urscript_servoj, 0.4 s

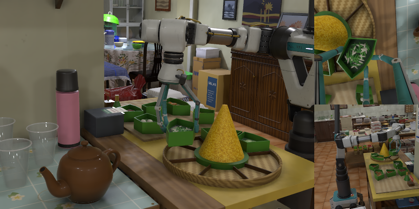R joints 104 18 -90 61 -88 94 -92, 677 -26 96, 1 -2 -100, 71 -70 2, 70, tips 0 -83 197, 19 9 200, -19 8 200. Torso joints 242. Base. Camera 1340 880 463, -54 -80 -25, -83 56 3
servoj([1.8100, 0.3069, -1.5776, 1.0724, -1.5283, 1.6416, -1.5999])
rq_move(153)
set_thumb([0.000, -0.083, 0.197])
set_index([0.019, 0.009, 0.200])
set_middle([-0.019, 0.008, 0.200])
set_torso([0.242])
set_base([0.000, 0.000, 0.0000])

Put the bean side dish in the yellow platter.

servoj([1.7808, 0.3212, -1.5883, 1.1090, -1.5521, 1.5998, -1.5789])
rq_move(175)
set_thumb([0.000, -0.069, 0.200])
set_index([0.010, -0.003, 0.195])
set_middle([-0.011, -0.002, 0.196])
set_base([0.000, 0.000, -0.0001])
